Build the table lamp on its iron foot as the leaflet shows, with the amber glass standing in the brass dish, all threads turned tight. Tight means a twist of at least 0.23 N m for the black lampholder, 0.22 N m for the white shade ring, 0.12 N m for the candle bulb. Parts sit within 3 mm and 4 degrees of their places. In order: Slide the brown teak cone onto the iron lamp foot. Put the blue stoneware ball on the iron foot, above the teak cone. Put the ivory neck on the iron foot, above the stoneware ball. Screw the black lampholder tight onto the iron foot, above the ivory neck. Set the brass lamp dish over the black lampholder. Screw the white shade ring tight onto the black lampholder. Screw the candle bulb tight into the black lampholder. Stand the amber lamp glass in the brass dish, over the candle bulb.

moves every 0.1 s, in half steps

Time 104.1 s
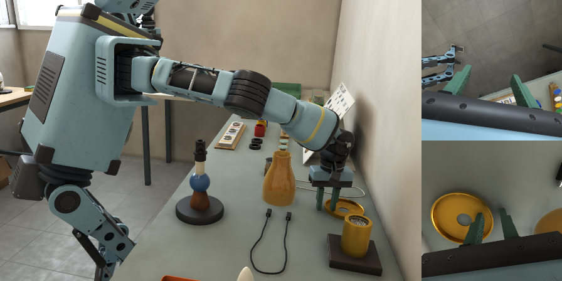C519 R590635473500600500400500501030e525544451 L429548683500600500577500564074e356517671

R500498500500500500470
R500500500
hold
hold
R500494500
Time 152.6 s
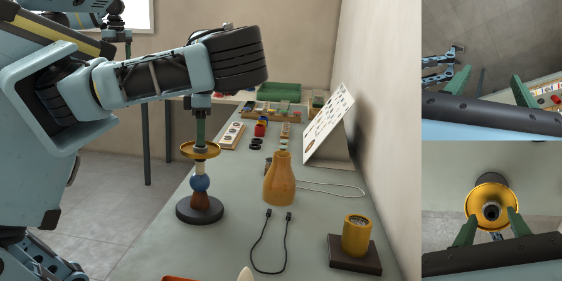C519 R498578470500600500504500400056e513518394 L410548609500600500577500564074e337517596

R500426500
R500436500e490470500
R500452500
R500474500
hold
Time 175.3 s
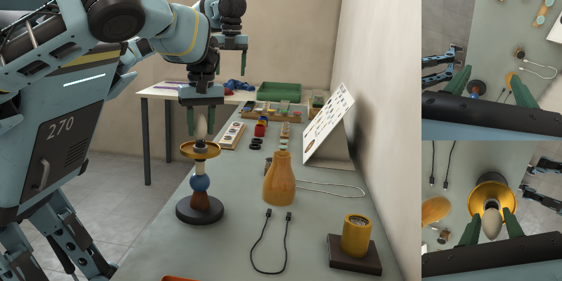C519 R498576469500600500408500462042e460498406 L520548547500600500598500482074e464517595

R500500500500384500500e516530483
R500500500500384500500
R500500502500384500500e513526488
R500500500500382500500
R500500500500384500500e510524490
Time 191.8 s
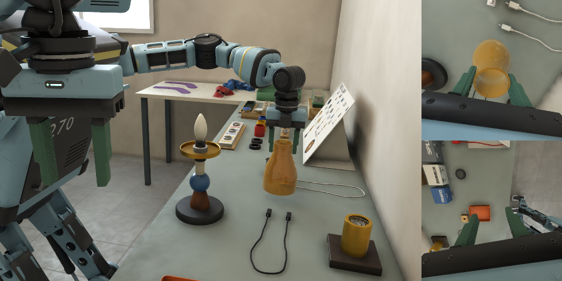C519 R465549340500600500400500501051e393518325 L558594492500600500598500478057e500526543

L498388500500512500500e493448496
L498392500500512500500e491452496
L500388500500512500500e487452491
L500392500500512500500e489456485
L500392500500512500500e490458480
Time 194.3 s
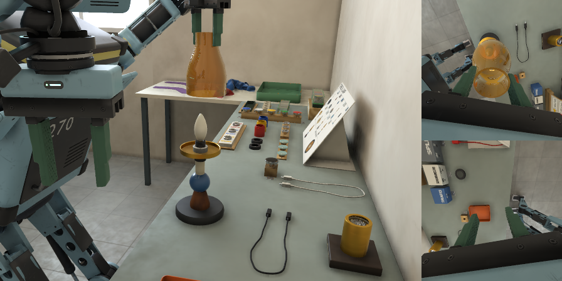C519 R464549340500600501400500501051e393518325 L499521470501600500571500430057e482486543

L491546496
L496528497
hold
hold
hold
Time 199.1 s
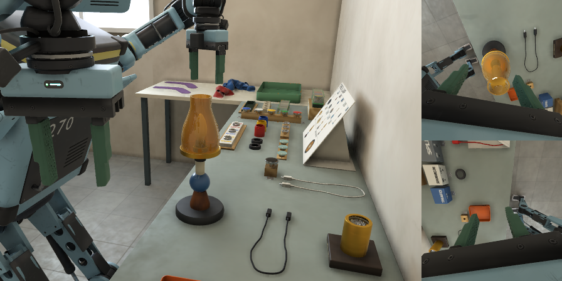C519 R465549340500600500400500501051e393518325 L501543485500600499570500429085e484497558

L526498595e472524576
L523500588e470522567
L519500577
L518500563
L516500550
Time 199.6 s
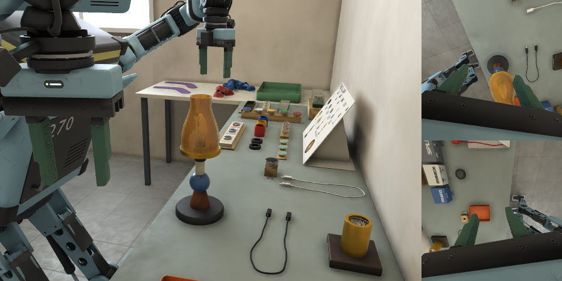C519 R465549340500600500400500501051e393518325 L506543506500600499570499429085e478503575

L509500535
hold
hold
L500500498
hold
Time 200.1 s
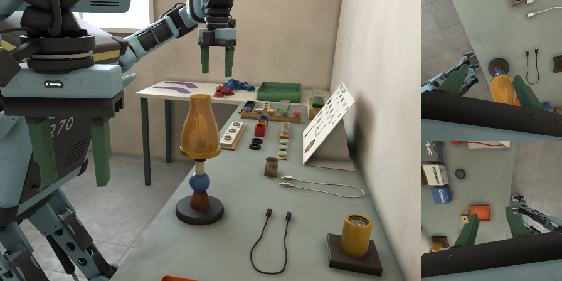C519 R465549340500600500400500501051e393518325 L507543509500600500570500429085e476505578

hold
hold
hold
hold
hold
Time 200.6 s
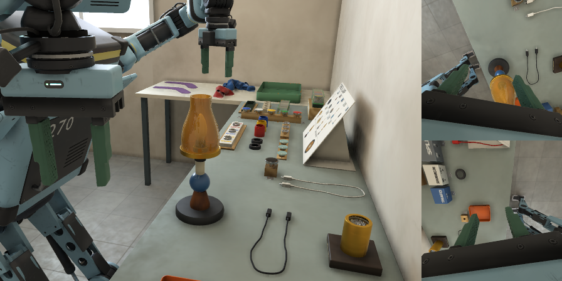C519 R465549340500600500400500501051e393518325 L507543509500600500570500429085e476505578

hold
hold
hold
hold
hold
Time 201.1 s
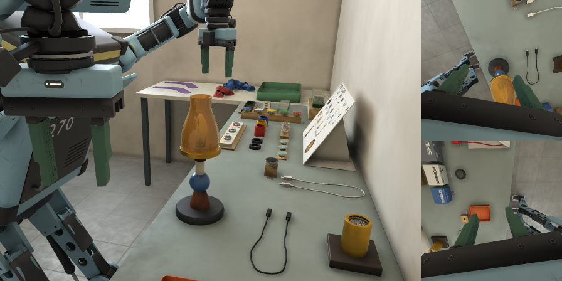C519 R465549340500600500400500501051e393518325 L507543509500600500570500429085e476505578

done
